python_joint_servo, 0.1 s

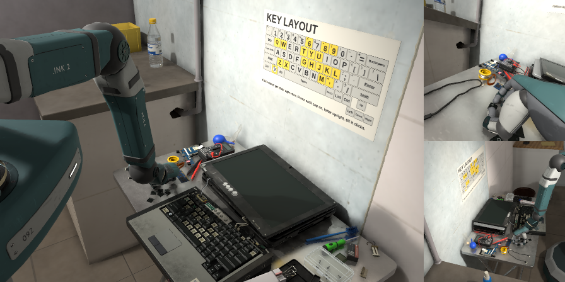R joints -75 88 83 -38 40, 180 584 -4, -30 36 -88, 71 70 4, 5, tips 18 31 106, 18 60 108, 6 44 69. Torso joints 753. Base. Camera 387 -313 695, -4 86 -51, 100 5 0
arm.servo_j([-1.313, 1.532, 1.446, -0.661, 0.696])
arm.gripper.move(0.005)
arm.move_thumb(0.018, 0.031, 0.106)
arm.move_index(0.018, 0.060, 0.108)
arm.move_middle(0.006, 0.044, 0.069)
torso.move(0.753)
base.move(0.000, 0.000, 0.000)

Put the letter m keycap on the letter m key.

arm.servo_j([-1.313, 1.534, 1.442, -0.655, 0.688])
arm.gripper.move(0.003)
arm.move_thumb(0.017, 0.033, 0.106)
arm.move_index(0.018, 0.057, 0.106)
arm.move_middle(0.006, 0.044, 0.066)
